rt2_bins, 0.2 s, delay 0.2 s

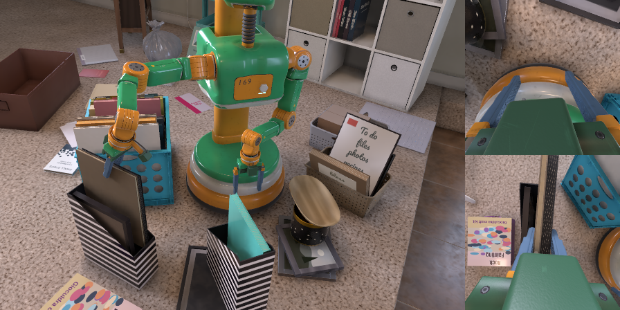R 288 -488 416, -31 -28 -91, -67 74 0, 25. L 226 -31 183, 0 0 -100, 0 -100 0, 80. Camera 1236 -441 1159, -76 26 -60, 29 95 4

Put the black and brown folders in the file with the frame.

0 127 128 99 128 128 128 255 128 128 128 128 128 128 0
